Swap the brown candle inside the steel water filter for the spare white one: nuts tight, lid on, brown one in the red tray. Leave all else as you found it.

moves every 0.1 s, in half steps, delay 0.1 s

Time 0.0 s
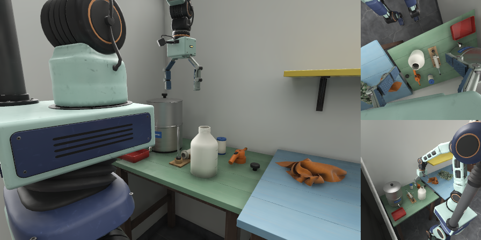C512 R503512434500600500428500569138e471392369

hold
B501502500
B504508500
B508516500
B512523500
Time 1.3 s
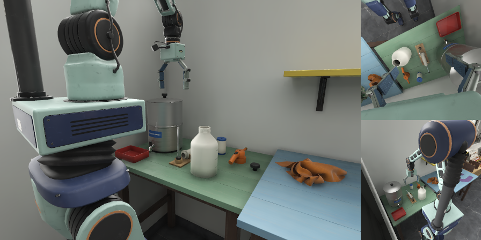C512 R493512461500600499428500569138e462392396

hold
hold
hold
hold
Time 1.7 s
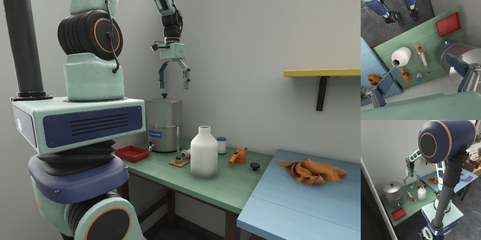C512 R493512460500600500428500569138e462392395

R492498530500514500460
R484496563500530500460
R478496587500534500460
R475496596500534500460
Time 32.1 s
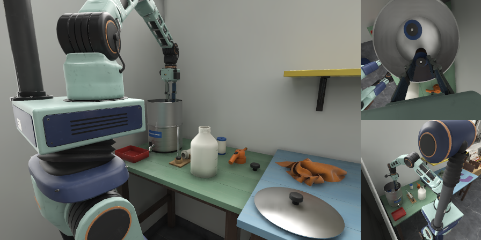C512 R489533512500600500573500568038e456422441

R500502500498608501500
R500500500498608501500
R500500500499606498500
R500500500499586498500
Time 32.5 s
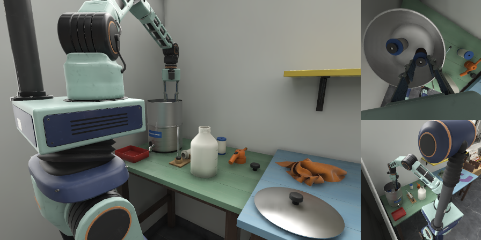C512 R489533512500600500600500493038e450424443

R500500500500564500500
R502500499500536500500
hold
hold
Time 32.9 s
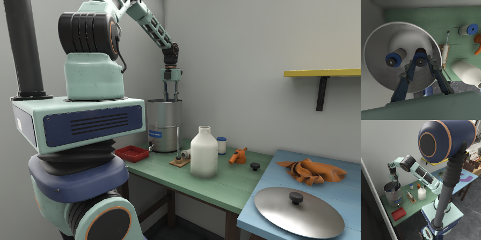C512 R489533512500600500593500463038e448425444

R500500500500498500462
hold
hold
hold
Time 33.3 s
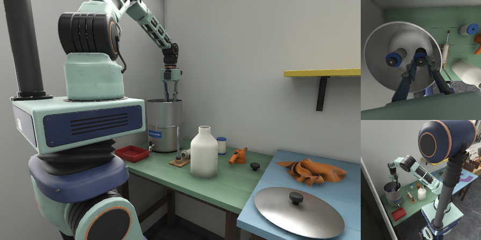C512 R489533512500600500593500463029e448425444

hold
hold
hold
hold
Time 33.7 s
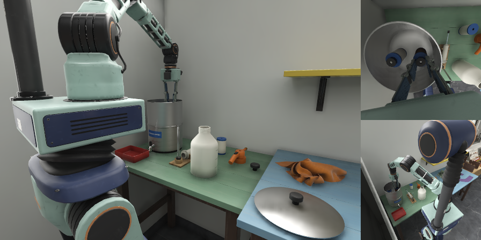C512 R489533512500600500593500464029e448425444

R500500500500454500500
R500500500500408500500
R500500500500394500500
R500500500500390500500
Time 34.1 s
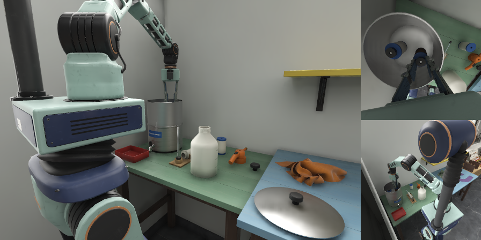C512 R489533512500600500599500517029e452423442

R500500500500390500500
R500500500500390500500
R500500500502388499500
R500500500502392499500
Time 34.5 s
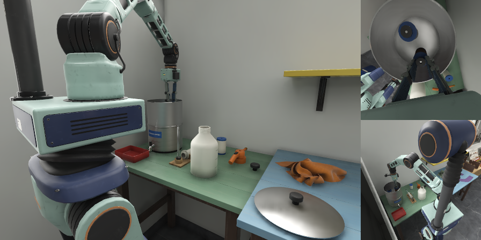C512 R489533512500600500552500585029e458422441

R500500500500392500500
R500498500501390502500
R499498498501390502500
R499498498500390500500
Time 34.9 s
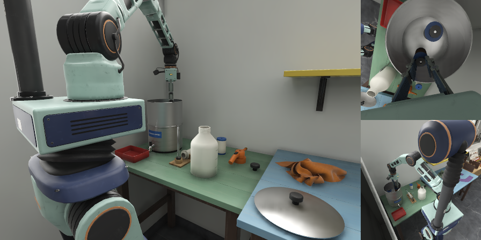C512 R489533512500600499472501596029e465421439

R499498498500390500500
R500498497500388500500
R500498497500392500500
R500498497500392500500
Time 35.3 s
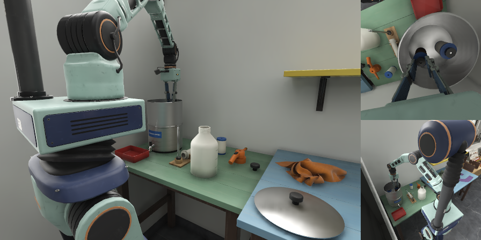C512 R488533512501600500410501544029e471421437

R500498497500392500500
R500498497500390500500
R500498497500392500500
R502498499500390500500
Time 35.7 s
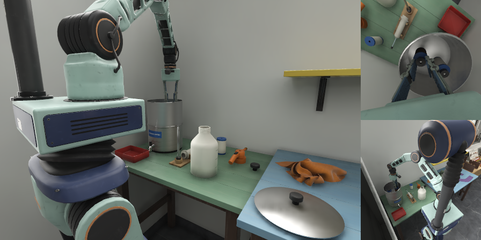C512 R488533512500600500407500463029e477421435

R502498499500390500500
R503498498500390500500
R503498498500392500500
R503498498499392498500
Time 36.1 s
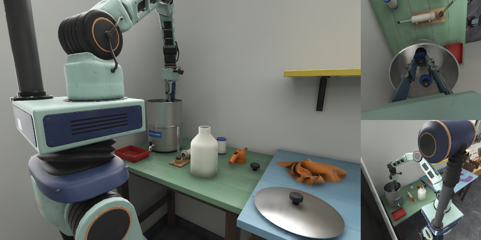C512 R488533512500600500465500406029e484424433

R503498498502390499500
R503498498502390499500
R502498499500392500500
R502498499500392500500
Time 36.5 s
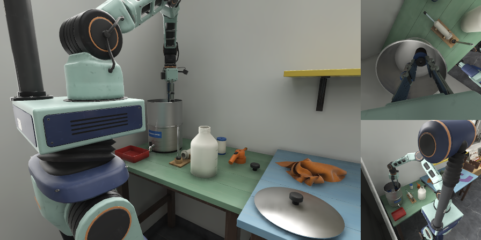C512 R488533512500600500546500411029e490426432

R502498499502390499500
R502498499502392499500
R502498499500414500500
R502498499500436500500
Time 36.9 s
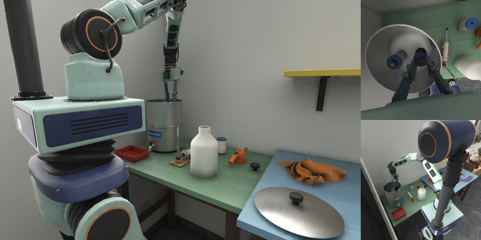C512 R488533512500600500595500468029e496430431

R502498499500464500500
R502498499500488500510
R502498499500500500509
hold
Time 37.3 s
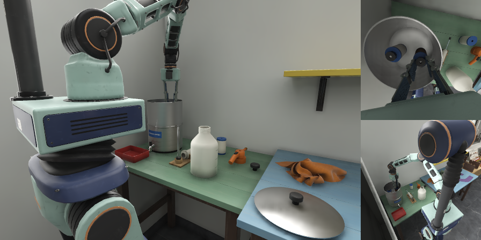C512 R488533512500600500599500484038e497430430

hold
hold
hold
hold
